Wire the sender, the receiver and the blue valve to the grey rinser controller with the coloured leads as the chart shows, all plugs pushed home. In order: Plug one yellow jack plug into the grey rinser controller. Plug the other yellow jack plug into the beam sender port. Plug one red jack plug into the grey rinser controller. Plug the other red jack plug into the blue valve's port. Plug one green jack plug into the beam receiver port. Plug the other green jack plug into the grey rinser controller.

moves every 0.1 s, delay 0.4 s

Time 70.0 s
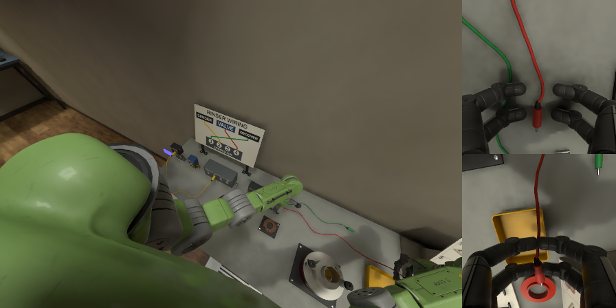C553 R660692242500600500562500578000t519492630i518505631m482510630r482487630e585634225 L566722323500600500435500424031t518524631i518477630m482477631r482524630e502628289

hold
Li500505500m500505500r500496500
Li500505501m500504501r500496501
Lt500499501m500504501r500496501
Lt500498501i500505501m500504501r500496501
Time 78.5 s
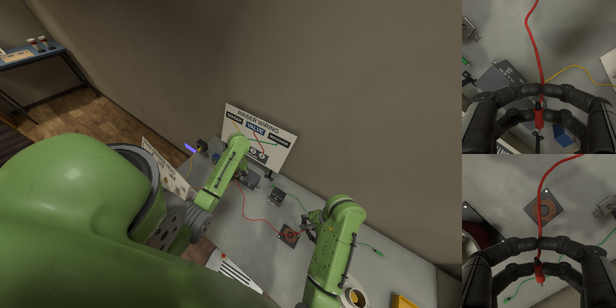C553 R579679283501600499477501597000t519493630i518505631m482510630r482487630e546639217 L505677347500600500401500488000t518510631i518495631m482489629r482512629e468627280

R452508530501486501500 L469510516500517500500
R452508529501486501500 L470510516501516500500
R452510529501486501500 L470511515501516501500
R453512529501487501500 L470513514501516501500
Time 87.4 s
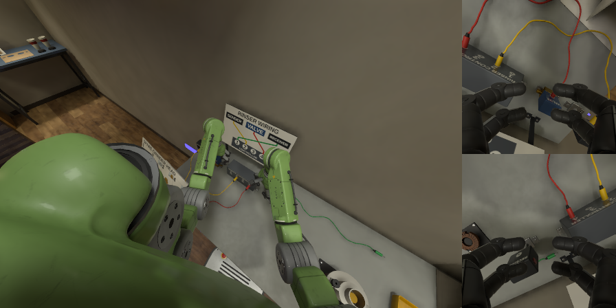C553 R543678327499600501466499594031t519476630i518524631m482524631r482476631e545636252 L484678369499600501401499512031t519524631i518476631m482476631r482524631e468630294

R558501482499515499500 L541500481500480500500
R558500482500515499500 L542500481500480499500
R558500482500516499500 L542499480500480499500
R557500483500516499500 L541499480500480499500
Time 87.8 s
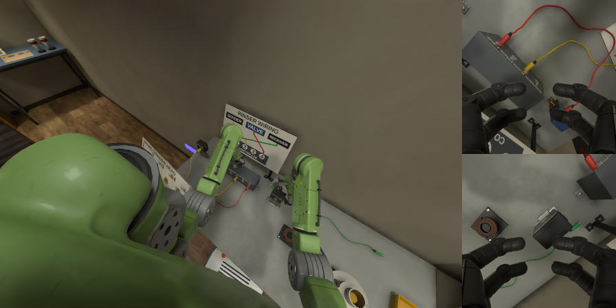C553 R568678319499600501489499599031t519476630i518524631m482524631r482476631e553638247 L503678360500600501402500481031t519524631i518476631m482476631r482524631e472628290

R557499482500515499500 L541500481500480499500
R556499482500515499500 L540500481500480499500
R556499483499516499500 L540499481500480499500
R555499483499515499500 L540499481500481499500
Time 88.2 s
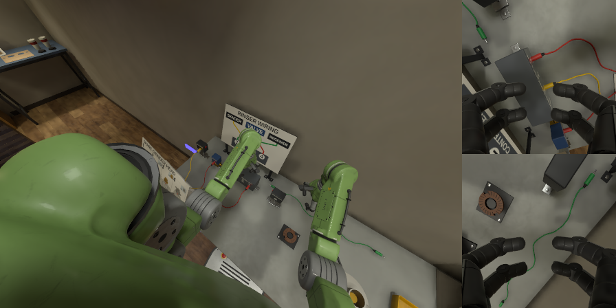C553 R593679311499600501513500599031t519476630i518524631m482524631r482476631e560638245 L521678351499600501412500452031t519524631i518476631m482476631r482524631e476625288

R551499484500514499500 L537499483500482499500
R540499488500511499500 L529499486499486499500
R527499491500508499500 L519499489499490499500
R513498495 L509499494500495499500
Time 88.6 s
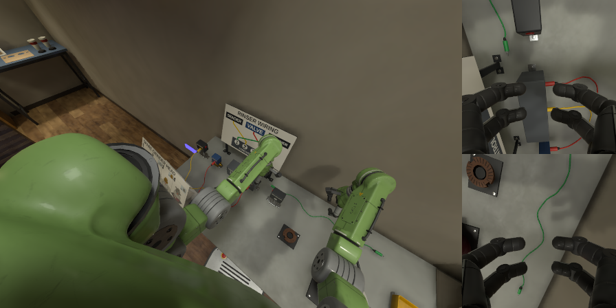C553 R618679303499600500536500593031t519476630i518524631m482524631r482476631e571636246 L539678343499600501431500428031t519524631i518476631m482476631r482524631e484622289

hold
L497499500500500499500
hold
hold
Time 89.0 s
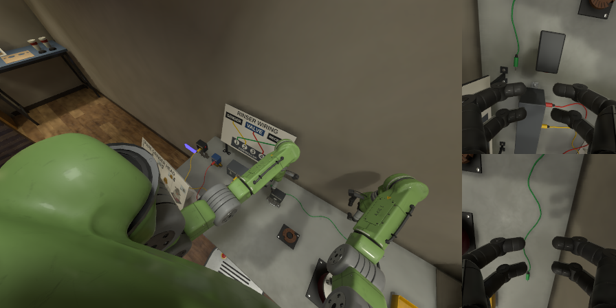C553 R636679297499600500551501586031t519476630i518524631m482524631r482476631e580632247 L551678336499600500448500415031t519524631i518476631m482476631r482524631e490619289

hold
hold
R498499499 L498500500
R497498499
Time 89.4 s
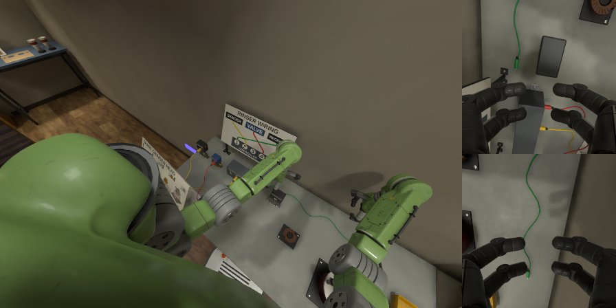C553 R637679297500600500552500586031t519476630i518524631m482524631r482476631e581632247 L553678336500600500449500414031t519524631i518476631m482476631r482524631e491619289

hold
L498499499
hold
B500497497
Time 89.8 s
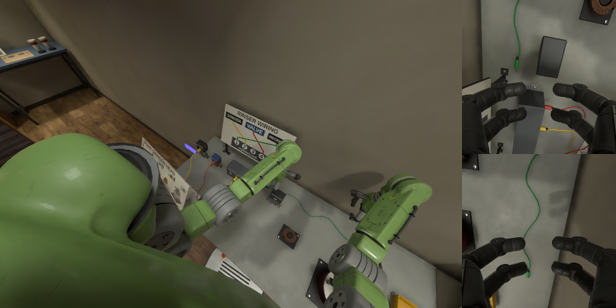C553 R637679297500600500552500586031t519476630i518524631m482524631r482476631e580632247 L552678336500600500449500414031t519524631i518476631m482476631r482524631e490619289

B502486489
B504472478
B506462469
B506457465
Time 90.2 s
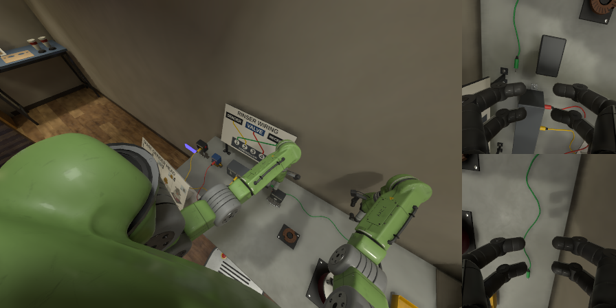C553 R637679297500600500552500586031t519476630i518524631m482524631r482476631e580632247 L552678336500600500449500414031t519524631i518476631m482476631r482524631e490619289

B506458466
B505465472
B503478483
hold
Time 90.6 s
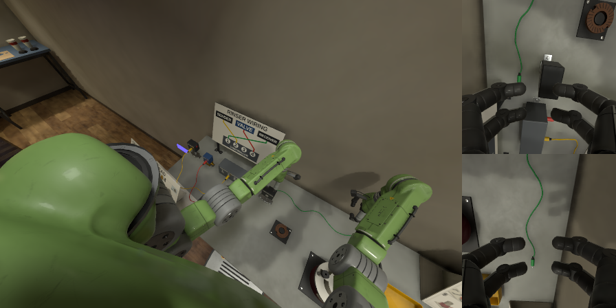C553 R639678296500600499552500586031t519476630i518524631m482524631r482476631e584632246 L554678335501600500449500414031t519524631i518476631m482476631r482524631e494619288

hold
hold
hold
hold
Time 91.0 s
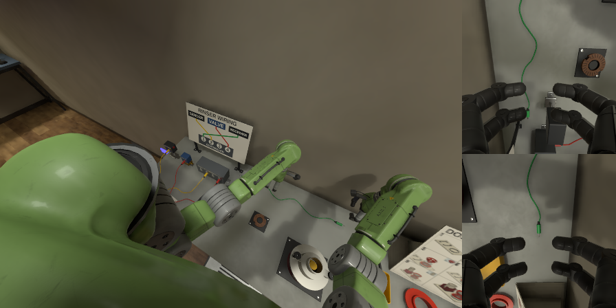C553 R634680298498600501552500586031t519476630i518524631m482524631r482476631e575632248 L550679337499600501449500414031t519524631i518476631m482476631r482524631e485619291

hold
hold
hold
hold
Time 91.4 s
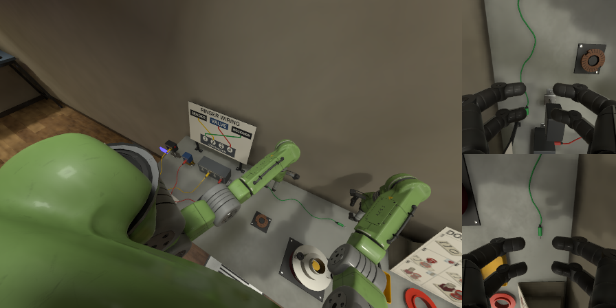C553 R638678297500600500552500586031t519476630i518524631m482524631r482476631e583632246 L553678336501600500449500414031t519524631i518476631m482476631r482524631e493619288

hold
R497512500
R499528500
R499540500
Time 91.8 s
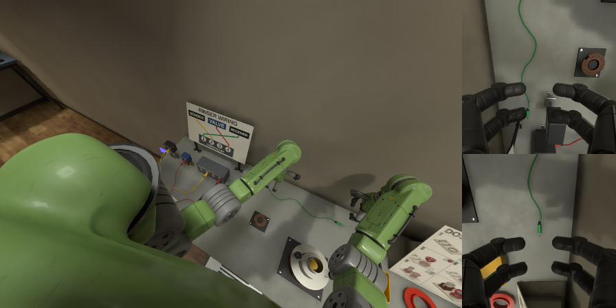C553 R636679297499600500552500586031t519476630i518524631m482524631r482476631e579632247 L552678336500600501449500414031t519524631i518476631m482476631r482524631e489619290

R498547500501499499500
R497551500
R496550500
R496548500 L498499499
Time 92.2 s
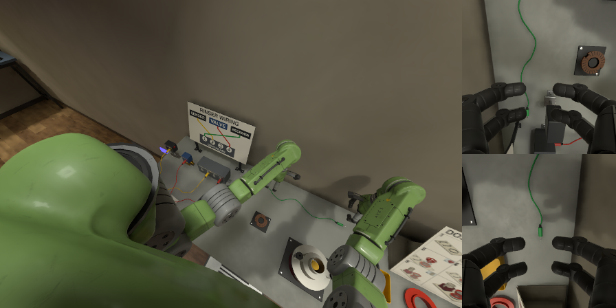C553 R637685297499600499552501586031t519476630i518524631m482524631r482476631e581634246 L553678336500600500449500414031t519524631i518476631m482476631r482524631e491619289

R497543501
R499532500
R499521499
R499510500
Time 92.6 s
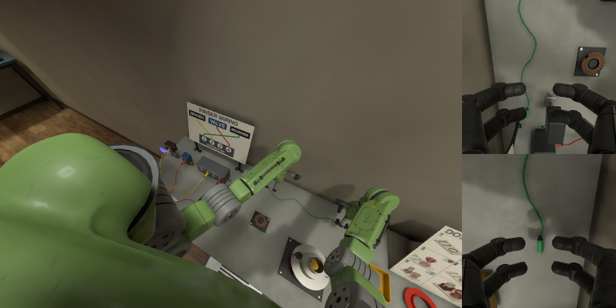C553 R636707298499600499551501586031t519476630i518524631m482524631r482476631e578636246 L552678336500600501449500414031t519524631i518476631m482476631r482524631e490619289

hold
hold
hold
hold
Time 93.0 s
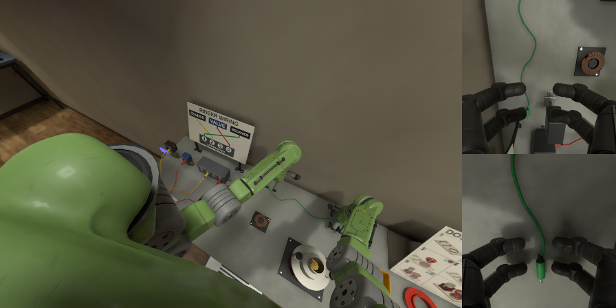C553 R636722297500600500551500586031t519476630i518524631m482524631r482476631e581635248 L552678336500600500449500414031t519524631i518476631m482476631r482524631e490619289

R499499499
R500499498
hold
R500498499
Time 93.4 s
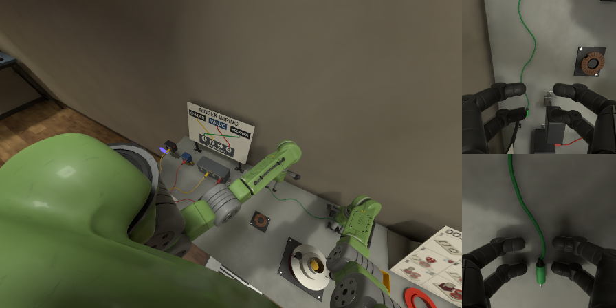C553 R636722298500600500551500586031t519476630i518524631m482524631r482476631e581635248 L552678336500600500449500414031t519524631i518476631m482476631r482524631e490619289

hold
hold
R499501499
R500503499t500504500i500497500m500497500r500503500
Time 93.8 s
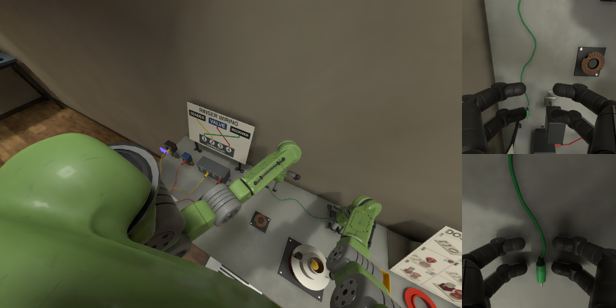C553 R636722297500600500551500586031t519476630i518524631m482524631r482476631e581635248 L552678336500600500449500414031t519524631i518476631m482476631r482524631e490619289

Rt500506500i500495500m500495500r500505500
Ri500495500m500495500
Ri500495500m500495500r500505500
Rt500502500i500495500m500495500r500505500
Ri500495500m500495500r500505500
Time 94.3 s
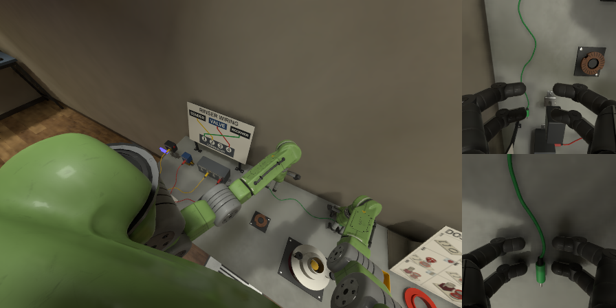C553 R636723298500600500551500586030t519477630i518523630m482523631r482477630e582635248 L552678336500600500449500414031t519524631i518476631m482476631r482524631e490619289

Rt500502500i500495500m500495500r500504500
Rt500503500i500495500m500495500r500504500
Rt500503501i500496501m500496501r500504501
Rt500504500i500496500m500501500r500499500
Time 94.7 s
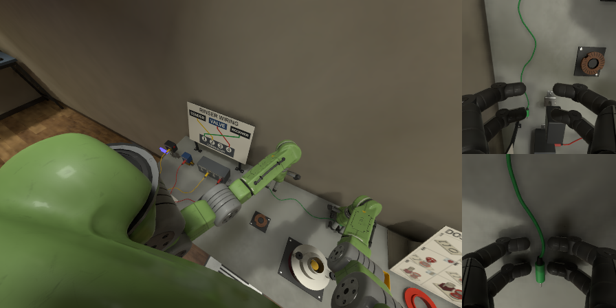C553 R637723298500600500551500586019t519483630i518517630m482517630r482483630e582635249 L552678336500600500449500414031t519524631i518476631m482476631r482524631e491619289

Rt500504500i500495500m500501500r500499500
Rt500504500i500495500
Rt500504500i500495500
Rt500504500i500495500
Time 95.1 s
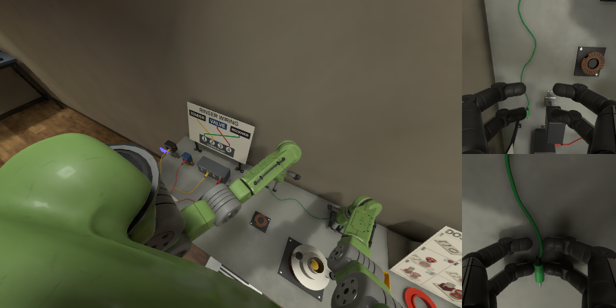C553 R637723298500600500551499586010t519486630i518512630m482513631r482487630e582635249 L552678336500600500449500414031t519524631i518476631m482476631r482524631e491619289

Rt500504500i500495500
Rt500504500i500495500
Rt500501499i500496498m500497499r500504499
Rt500505496i500490494m500491496r500509496
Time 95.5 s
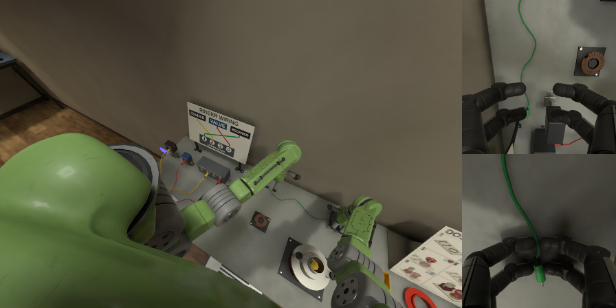C553 R637723298500600500551499586002t519490630i518508631m482513630r482486630e582635249 L552678336500600500449500414031t519524631i518476631m482476631r482524631e491619289

Rt500509493i500485490m500486492r500514492
Ri500485490m500486492r500514492
R498499498
R498485498
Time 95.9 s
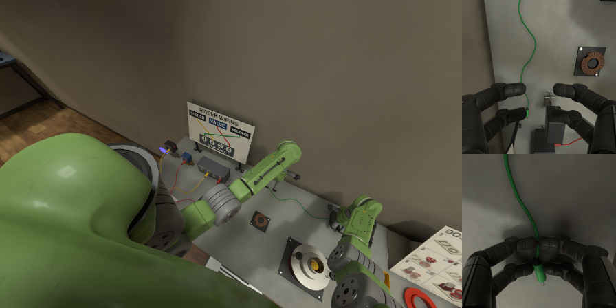C553 R637723298500600501551499586000t519491631i518507632m482513630r482486630e582635249 L553678336500600500449500414031t519524631i518476631m482476631r482524631e491619289

R499469498
R503462492499500500500 L500499500500501500500
R509463483499501500500 L501499501
R515469473499502500500 L503500502500502500500
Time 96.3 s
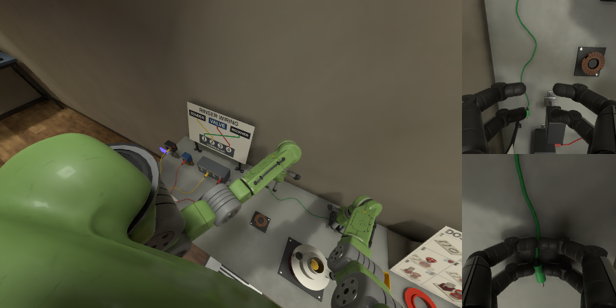C553 R636723297500600500551500586000t519492630i518505630m482511629r482487630e581635248 L552678336500600500449500414031t519524631i518476631m482476631r482524631e490619289

R519477467499503500500 L504500503500503500500
R522481464500503501500 L505499503500504499500
R522482463500503501500 L505499502500504499500
R521483463499503500500 L505499502500503500500
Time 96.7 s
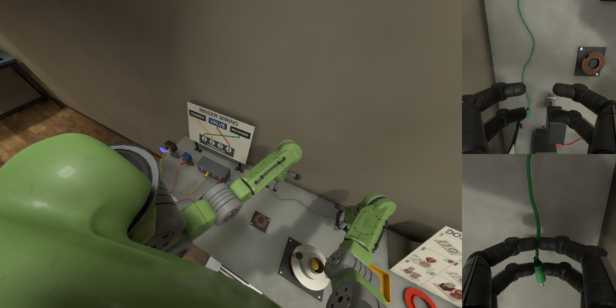C553 R638709294501600500552499586000t519492630i518505630m482510629r482487630e579637244 L553678336500600500448500414031t519524631i518476631m482476631r482524631e491619290

R521483464499503500500 L503500502500503500500
R518484469499503500500 L503499503
R514488475499503500500 L502499502500502500500
R507493486
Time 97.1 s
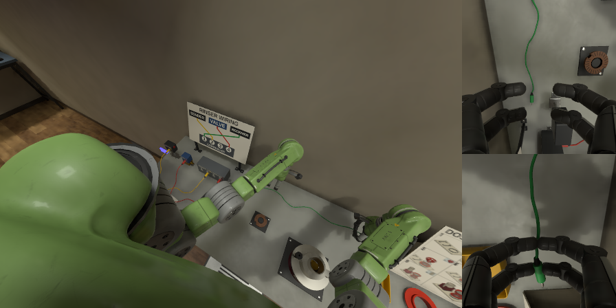C553 R647700278500600501555499583000t519492630i518505630m482510629r482487630e581638238 L555678338500600500444500417031t519524631i518476631m482476631r482524631e493618291

L499500500
hold
hold
hold
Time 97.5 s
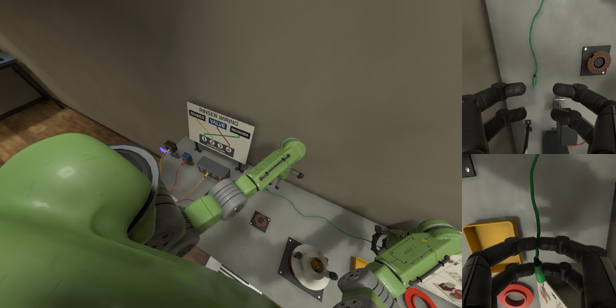C553 R655694265500600500559500581000t519492630i518505630m482510629r482487630e584636234 L557678339500600500441500419031t519524631i518476631m482476631r482524631e495617293

hold
L499499498
hold
L499499499
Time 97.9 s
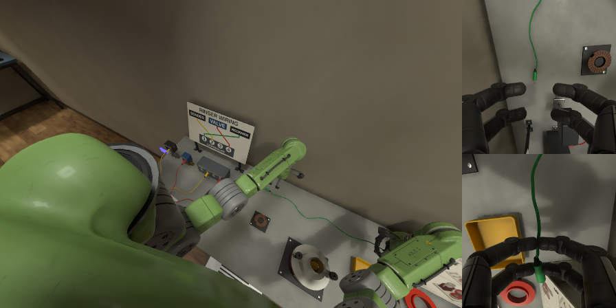C553 R656693264500600500559500581000t519492630i518505630m482510629r482487630e585636233 L558679339500600500440499420031t519524631i518476631m482476631r482524631e495617293

hold
hold
L499513501
L499528502500501499500
L500540503501502499500
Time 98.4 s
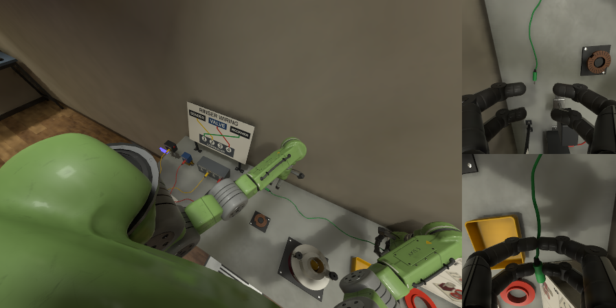C553 R656693264500600499559501581000t519492630i518505630m482510629r482487630e585636233 L558678339500600500440500420031t519524631i518476631m482476631r482524631e495617293

L500548504501502499500
L500552503
L500552503501501499500
L500549502501501499500
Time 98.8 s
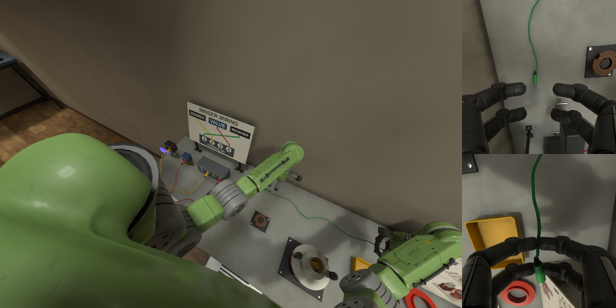C553 R656693264500600500559500581000t519492630i518505630m482510629r482487630e585636233 L558687340500600499440500420031t519524631i518476631m482476631r482524631e496619293

L499543501501501499500
L499533500
L499522500
L499510500
